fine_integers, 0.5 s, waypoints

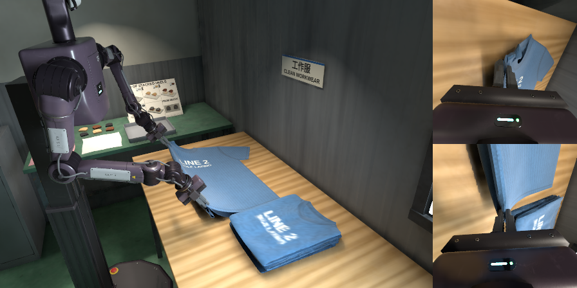R 465 -150 101, 52 13 -84, 82 20 54, 3. L 313 449 101, 52 13 -85, 82 20 53, 5. Base. Camera 416 -1136 842, 10 89 -44, 99 -14 -6
46469,-14965,10065,16780,21445,6263,344,31300,44934,10085,16793,21506,6253,489,0,0,0

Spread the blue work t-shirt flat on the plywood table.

41984,-16118,6716,16599,21210,6575,17,26820,43759,6675,16598,21257,6590,338,0,-1,0
